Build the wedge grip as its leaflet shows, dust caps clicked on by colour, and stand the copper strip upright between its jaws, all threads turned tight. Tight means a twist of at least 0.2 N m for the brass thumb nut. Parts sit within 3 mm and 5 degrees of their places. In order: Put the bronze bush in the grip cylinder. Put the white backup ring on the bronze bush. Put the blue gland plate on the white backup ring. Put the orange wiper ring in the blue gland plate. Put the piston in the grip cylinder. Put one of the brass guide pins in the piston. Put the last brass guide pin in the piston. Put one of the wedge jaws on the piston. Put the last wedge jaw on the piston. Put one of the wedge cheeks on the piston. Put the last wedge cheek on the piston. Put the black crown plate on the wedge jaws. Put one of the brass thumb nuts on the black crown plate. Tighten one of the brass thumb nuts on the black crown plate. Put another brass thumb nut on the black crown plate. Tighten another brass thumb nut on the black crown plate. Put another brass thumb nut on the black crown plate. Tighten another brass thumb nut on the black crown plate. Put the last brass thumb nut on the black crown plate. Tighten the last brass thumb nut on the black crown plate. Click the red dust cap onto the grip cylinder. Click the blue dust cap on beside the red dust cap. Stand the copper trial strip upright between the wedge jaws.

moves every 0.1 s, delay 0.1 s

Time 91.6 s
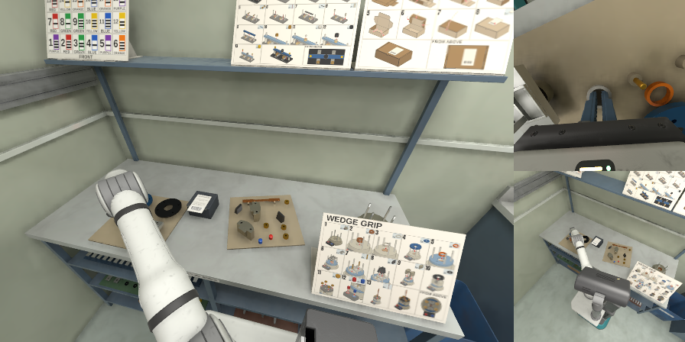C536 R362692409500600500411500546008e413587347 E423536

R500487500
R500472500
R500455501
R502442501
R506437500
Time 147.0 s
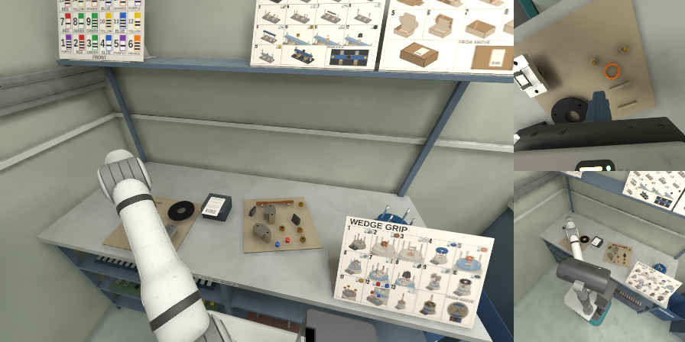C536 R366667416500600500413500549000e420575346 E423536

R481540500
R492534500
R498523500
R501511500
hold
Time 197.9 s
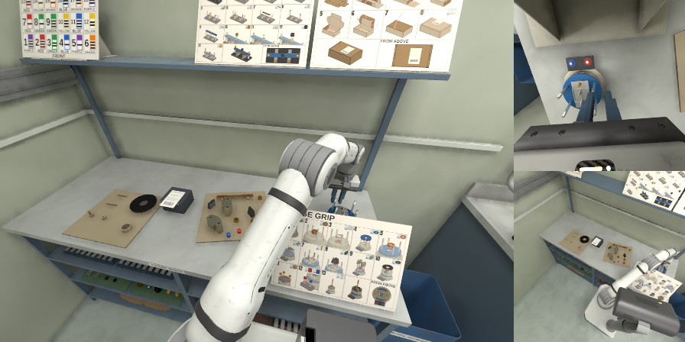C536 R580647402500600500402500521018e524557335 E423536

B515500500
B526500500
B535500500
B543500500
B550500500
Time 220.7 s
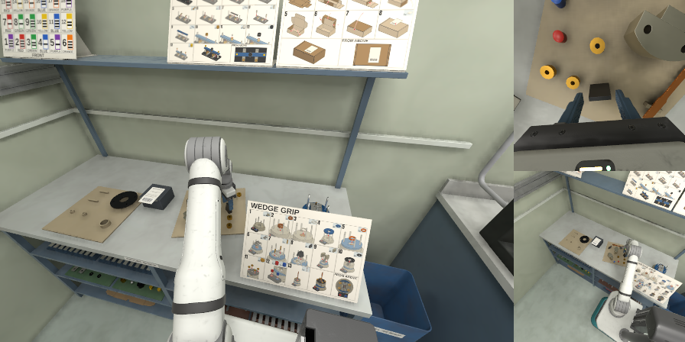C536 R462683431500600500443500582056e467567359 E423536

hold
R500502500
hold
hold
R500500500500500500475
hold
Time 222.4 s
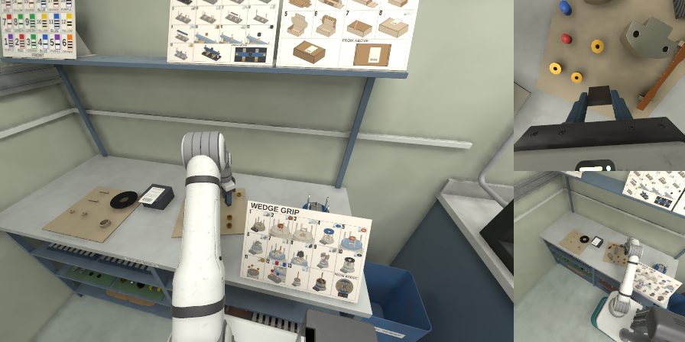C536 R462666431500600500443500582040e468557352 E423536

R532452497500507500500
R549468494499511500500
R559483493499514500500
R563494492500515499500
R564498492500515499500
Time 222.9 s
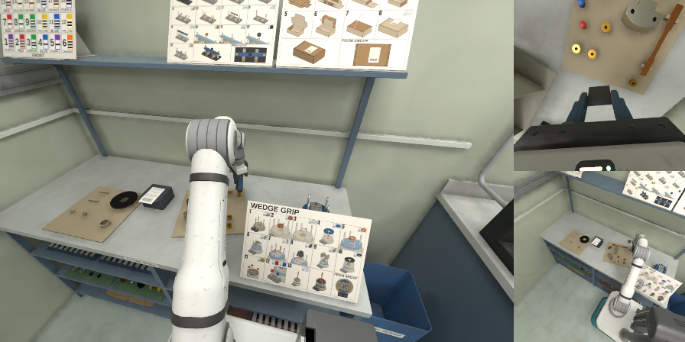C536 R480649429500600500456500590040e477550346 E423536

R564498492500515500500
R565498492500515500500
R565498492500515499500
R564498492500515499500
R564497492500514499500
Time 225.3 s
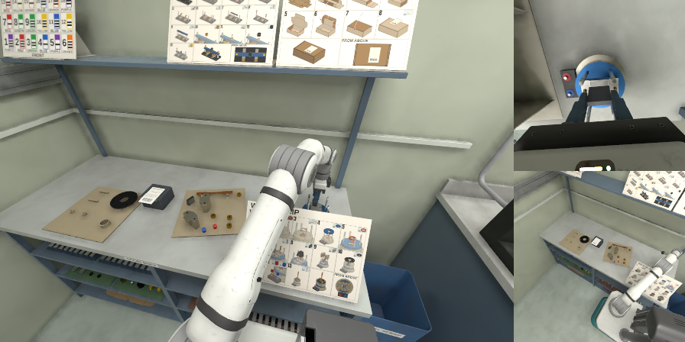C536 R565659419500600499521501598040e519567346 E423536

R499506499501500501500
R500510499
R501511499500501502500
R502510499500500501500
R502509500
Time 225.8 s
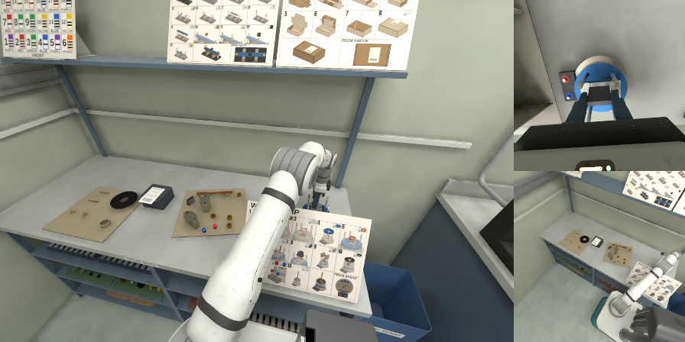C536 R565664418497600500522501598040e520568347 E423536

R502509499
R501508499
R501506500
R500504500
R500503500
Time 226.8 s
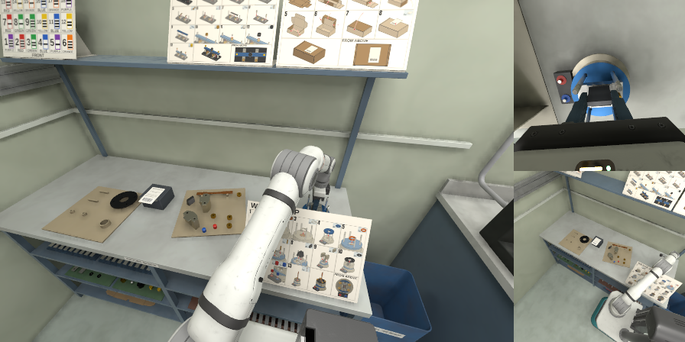C536 R566669418500600499522501598040e521571348 E423536

hold
hold
R500501499500500500511
hold
hold
hold
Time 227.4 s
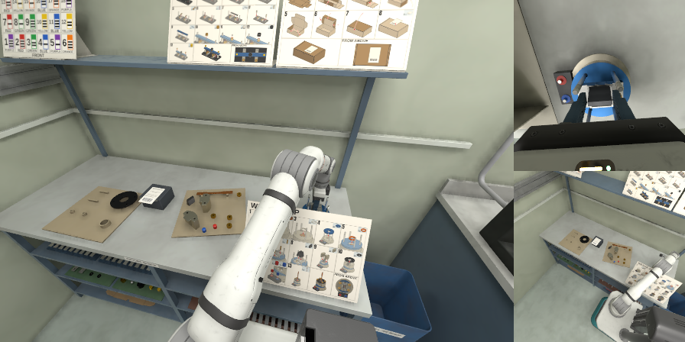C536 R566670418500600500522500598049e521571348 E423536

hold
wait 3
R500491501
R500479501
R498461501
R493451501500498500505
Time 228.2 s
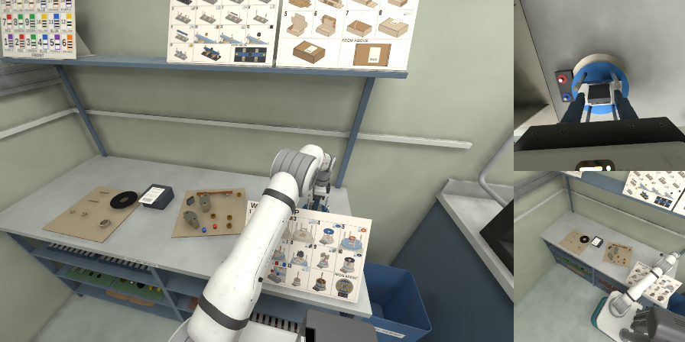C536 R566666418500600500522500598051e520569347 E423536

R477460504500489500500
R460480507500478500500
R444497510500469500500
R436504511500464500500
R432506511499463500500
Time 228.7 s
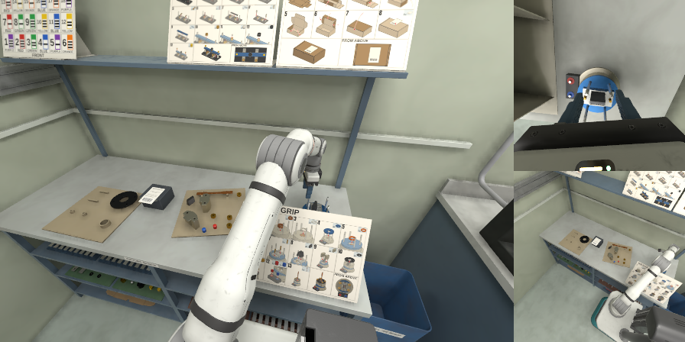C536 R551651421500600500494500600056e510558345 E423536

R432507512499463500500
R432507513500463501500
R432507512500463501500
R432507511500463501500
R432507512500463501500
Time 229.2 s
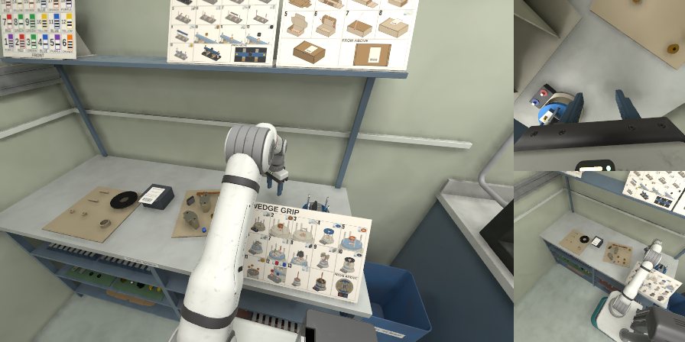C536 R515654427501600500432501573056e493554348 E423536

R432507512500463501500
R432507512500464500500
R432508512500464500500
R432507512500463501500
R432507512500463501500
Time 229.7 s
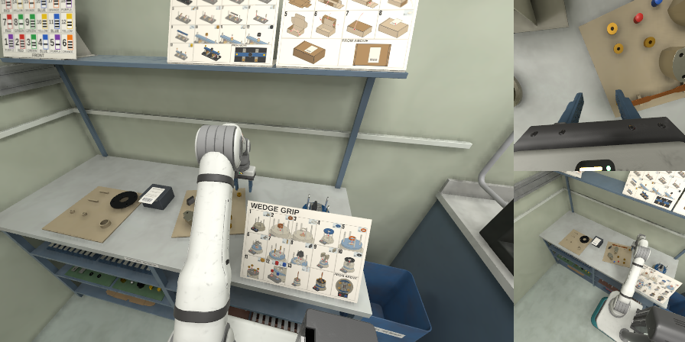C536 R475659434501600500400501508056e472557353 E423536

R432507512500463501500
R432508512500463500500
R432508512500463500500
R433507512500464501500
R435507511500463501500
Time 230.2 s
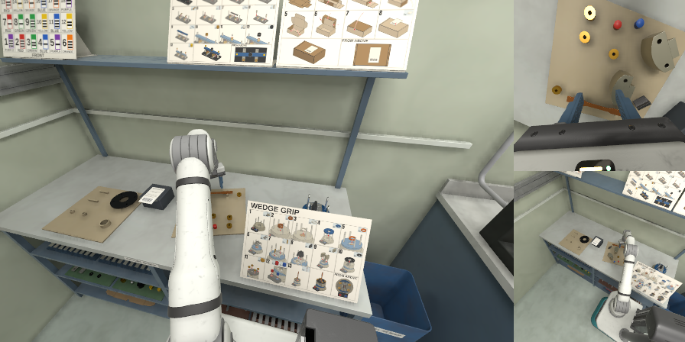C536 R443662440501600500414501449056e458565357 E423536

R445508509500462501500
R455510507500463500500
R463519507500476500500
R468529506500490501500
R479530504
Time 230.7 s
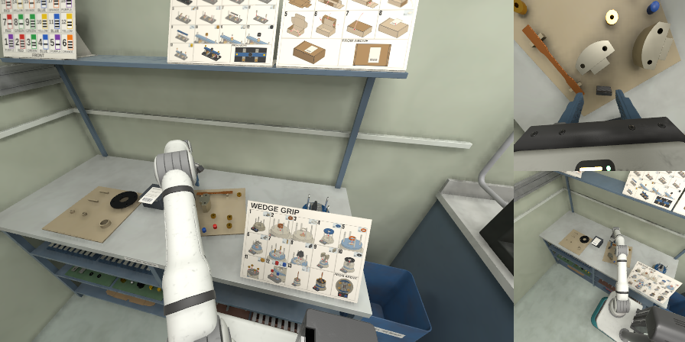C536 R414670445501600500460500408056e442584362 E423536

R491523502
R498511500
R500504500
R500500500
hold
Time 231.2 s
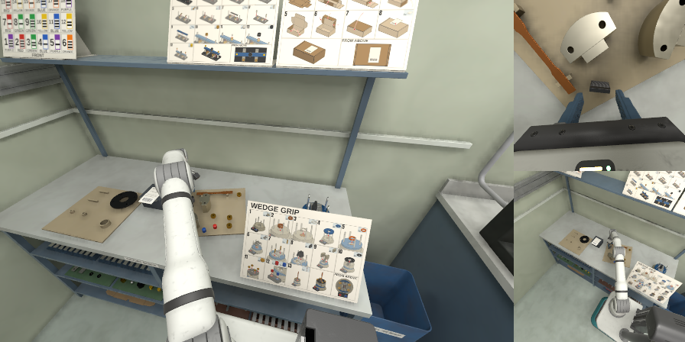C536 R410678445500600500461500408056e440589363 E423536

hold
hold
R499500500500508500500
R498502501500516499500
R498509501500515499500
R499517501500510500500
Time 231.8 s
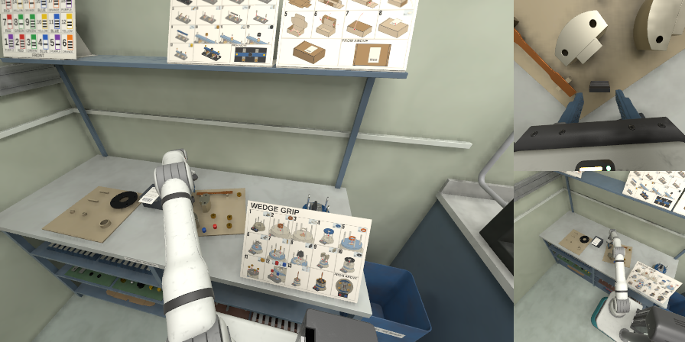C536 R409678446501600500448500415056e440589364 E423536

R500519500500505500500
R500515500500502500500
R500509500
hold
hold
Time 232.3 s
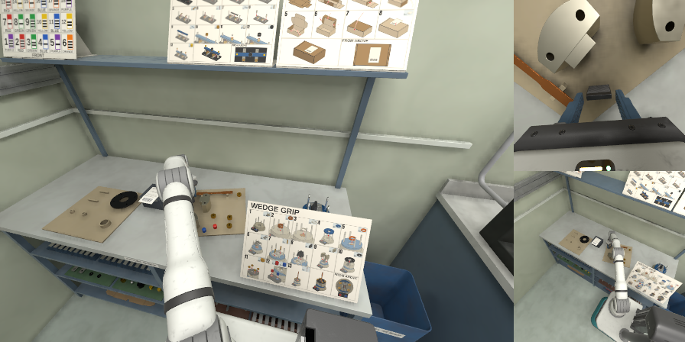C536 R409686446501600500442500418056e439594365 E423536

hold
R500500500500500500475
hold
hold
R500499500
hold
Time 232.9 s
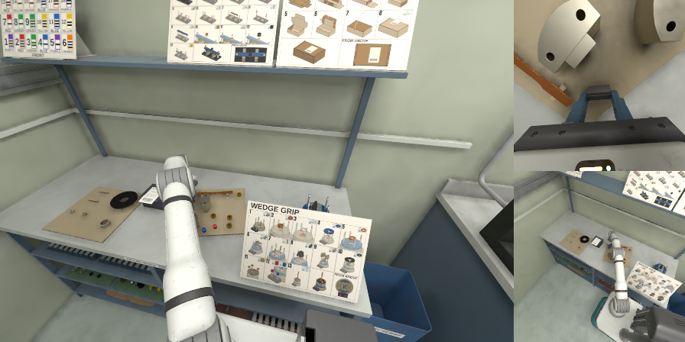C536 R409686446500600500442500418040e439594365 E423536

hold
R500498500
R500491500
R500480500
R500461500
R500446500
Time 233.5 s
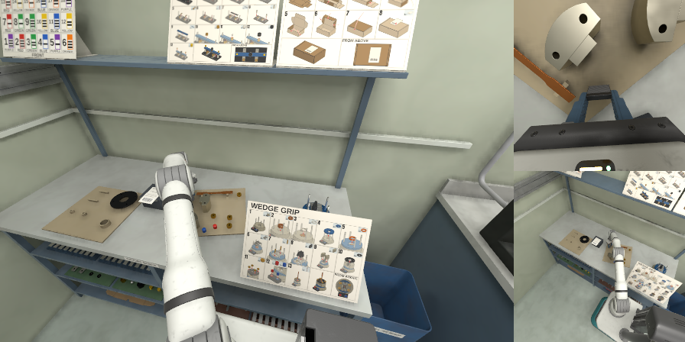C536 R409681446500600500442500418040e439592364 E423536

R504436500
R511437498500502500500
R524449496500510500500
R538466493500519500500
R551482490500526500500
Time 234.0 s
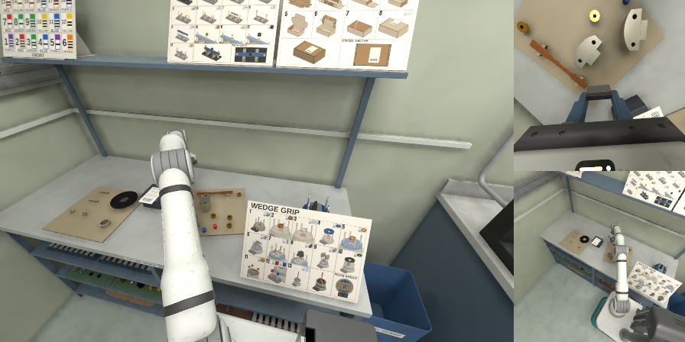C536 R419651444500600500432500427040e446572358 E423536

R561492489500531500500
R566496488500533500500
R567498488500533500500
R567498488499533499500
R567498487499532499500
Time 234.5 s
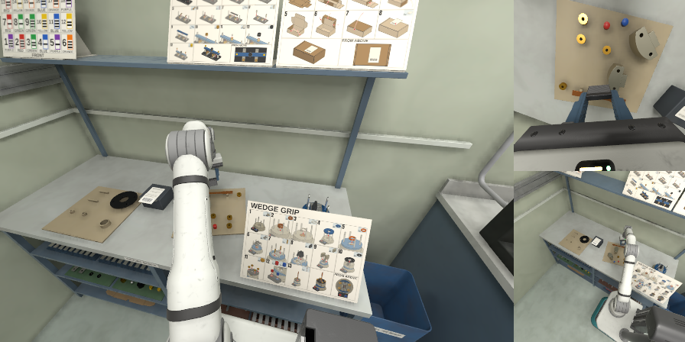C536 R449649439500600500404500471040e460559353 E423536

R567497488500532499500
R568498487500532500500
R567498488500532500500
R567498488500532500500
R567497488500532499500
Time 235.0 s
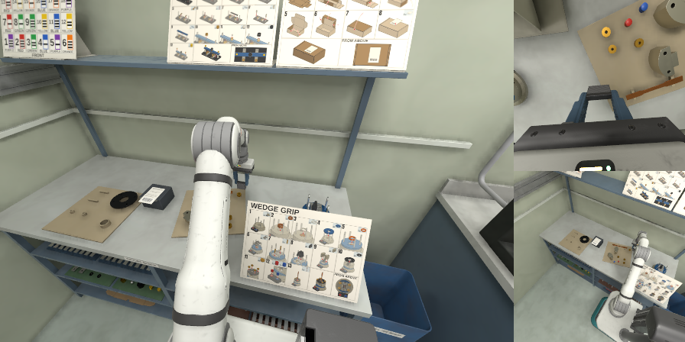C536 R484648432500600500404500530040e477552349 E423536

R567498487500533499500
R567498488500533499500
R567498489500532500500
R567498488500532500500
R567499488500532499500
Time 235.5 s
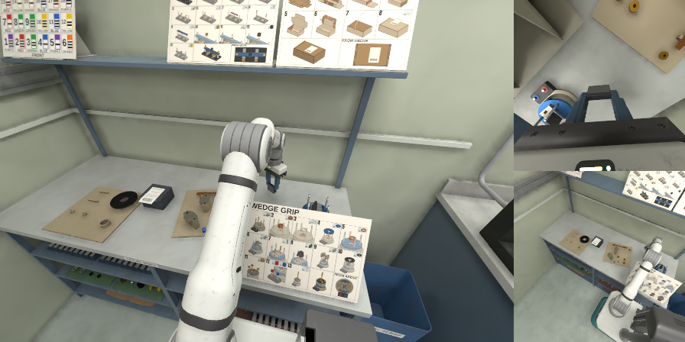C536 R519647426500600500438500578040e493552345 E423536

R567499488500532499500
R567498488500532499500
R567498487500532500500
R565498488500532500500
R557501490500530499500
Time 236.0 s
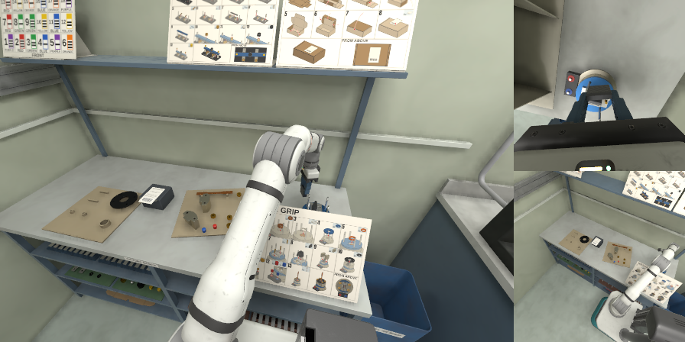C536 R558647419499600500498500600040e514559344 E423536

R546505492500525499500
R530516494500515499500
R516526497
R506528499
R501522500
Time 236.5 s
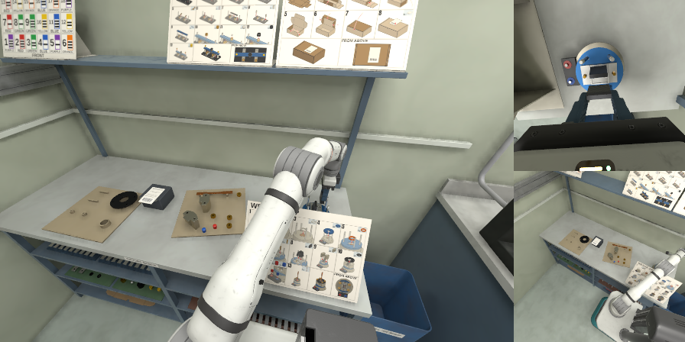C536 R573656417500600500522500598040e522568345 E423536

R499511499
R499503500
hold
hold
R499502500
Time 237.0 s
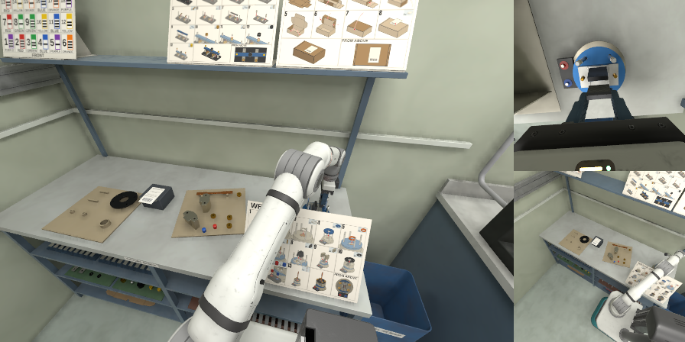C536 R573659417500600500522500598040e523569345 E423536

R499505500
R498508500500500499500
R498510500
R498510500500500499500
R498510500
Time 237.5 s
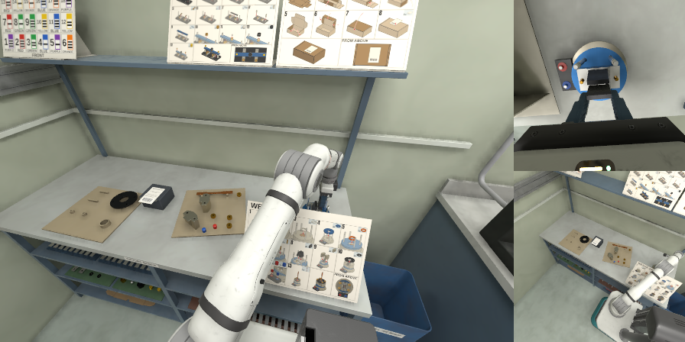C536 R572664417501600500522500598040e523570346 E423536

R498509500
R499508500
R499506500
R499504501
R499503500
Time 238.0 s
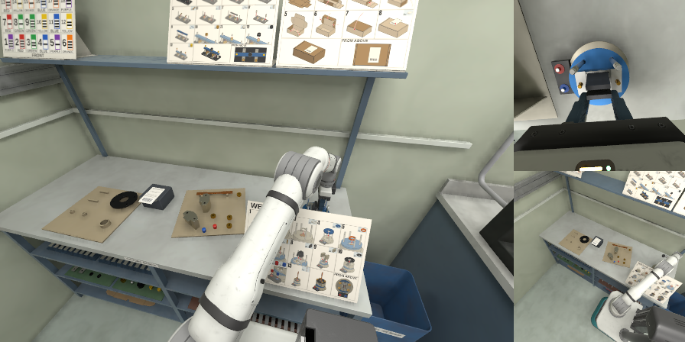C536 R572668417502600500522500598040e523572347 E423536

R499502500500500501500
R499502500500500502500
hold
R499501500500500501500
R499501500
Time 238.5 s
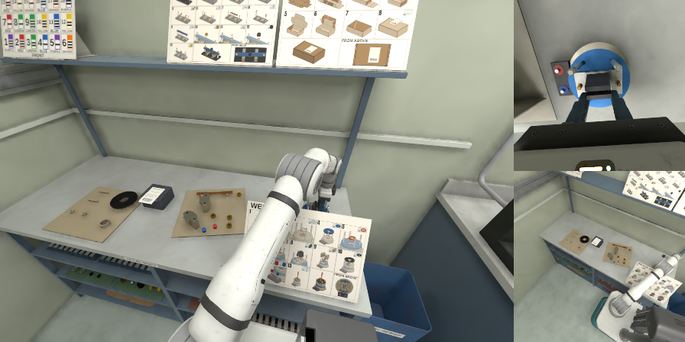C536 R572669417500600500522500598040e524573347 E423536

hold
hold
R499502500500500501511
hold
hold
hold
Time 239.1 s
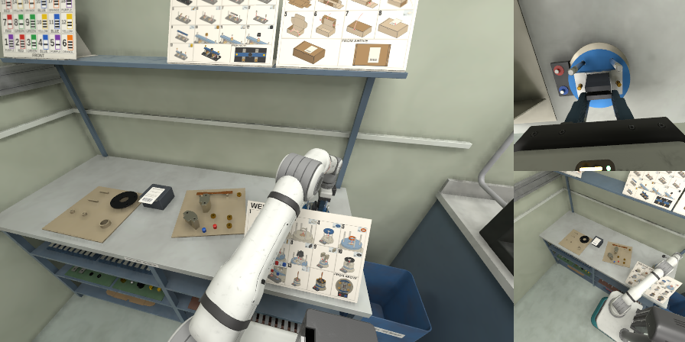C536 R572670417499600500522500598051e524573347 E423536

hold
hold
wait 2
R500490500
R500479500
R498461501
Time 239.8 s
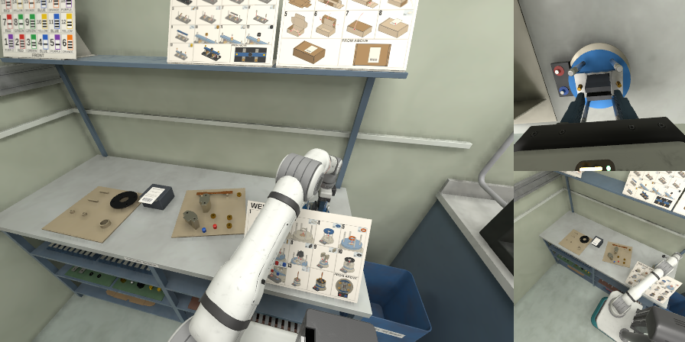C536 R572668417499600500522500598051e524573347 E423536

R492452501500500500540
R470462505500498500540
R447483508500496500540
R434499511500495499540
R432505511500496500539
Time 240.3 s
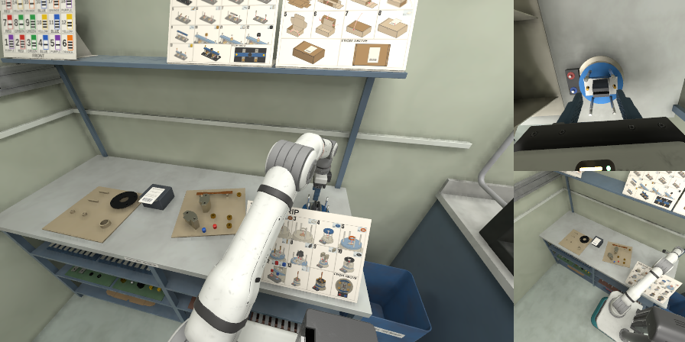C536 R560651419499600500519500598063e515561344 E423536

R432507510500496500500
R432507510499495500500
R432507511499495500500
R432507511500495501500
R432508510500495501500
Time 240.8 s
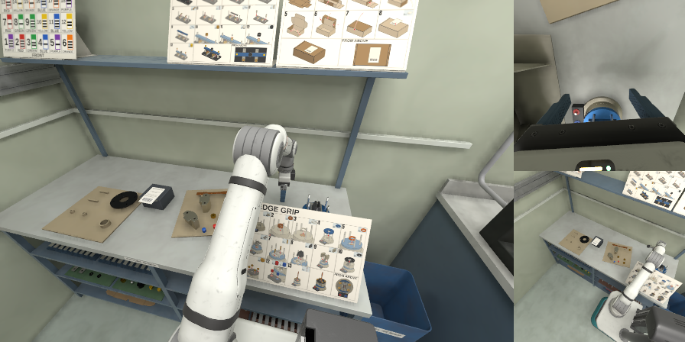C536 R524655424500600500511500599102e498554347 E423536

R432508510500496500500
R432508511500496500500
R432508511500495500500
R432508511500495501500
R432508510500495501500
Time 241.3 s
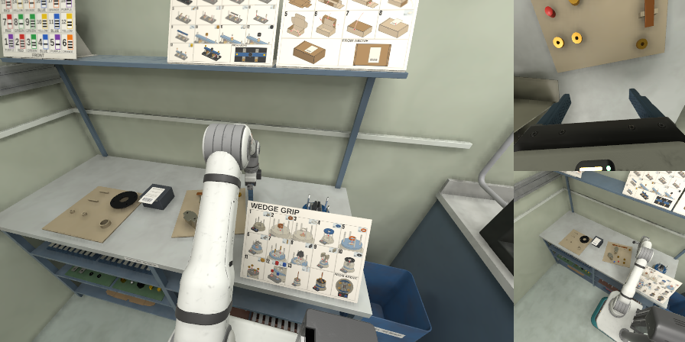C536 R485659431501600500501500600102e477555351 E423536

R432508510501495500500
R433508511501496500500
R433508511500495500500
R435510511500495501500
R441515509500496501500
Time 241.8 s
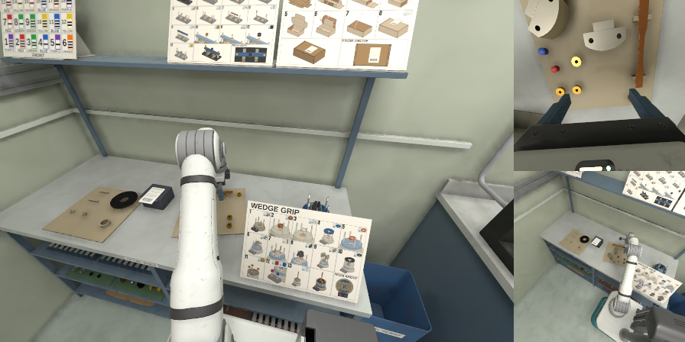C536 R449664436501600500492500600102e459563356 E423536

R452520507500497500500
R470522504
R486519502
R497511501
hold
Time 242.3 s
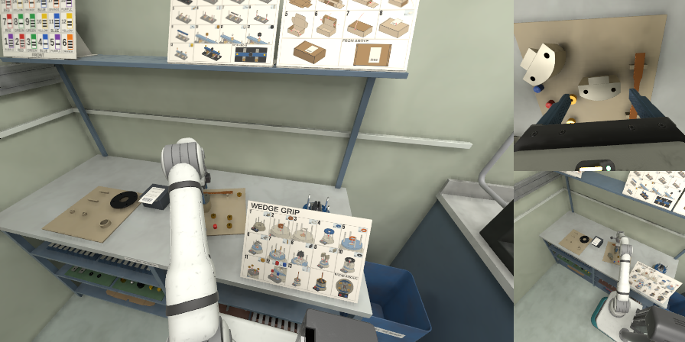C536 R432673439501600499489501599102e452571359 E423536

hold
hold
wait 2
R501500500
hold
hold
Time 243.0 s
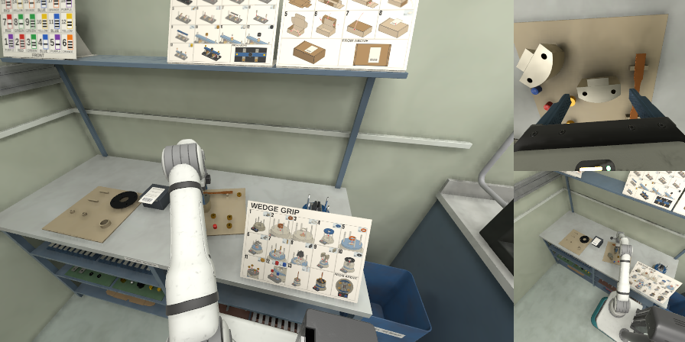C536 R432674439500600500489500599102e452572360 E423536

hold
R499506499
R499513499
R499518499
R500518500
R500517500
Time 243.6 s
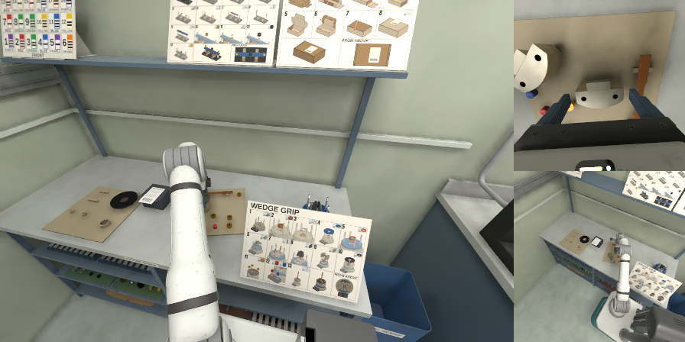C536 R432680439501600500489500599102e451575361 E423536

R500514500
R500508500
R500502500
hold
hold
R500500500500500500472
